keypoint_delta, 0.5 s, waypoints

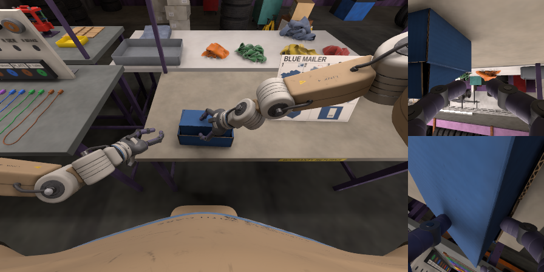R -9 440 354, -55 73 41, -5 46 -89, 50, tips 0 -34 146, 0 33 146. L -190 434 322, 35 47 81, -92 4 38, 20, tips 0 19 146, 0 -18 147. Base. Head 0 55. Camera 551, 0 82 57, 100 0 0

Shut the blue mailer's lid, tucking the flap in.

R503495516498539455496499430t500497500i500503500 L500500500496501502504501498t500501499i500500500 B500500500
